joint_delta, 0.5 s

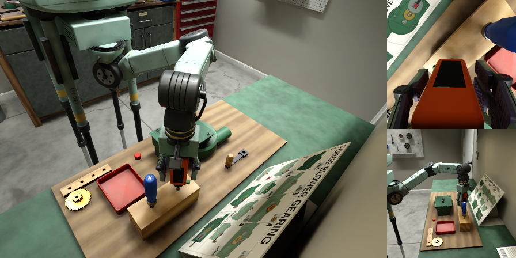R joints -37 114 82 88 67 98 -7, 745 -92 160, 1 1 -100, -73 -68 -1, 66. Torso joints 615. Camera 994 -318 623, -51 54 -68, 67 74 8

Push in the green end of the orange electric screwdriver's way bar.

R458507478537487504498499
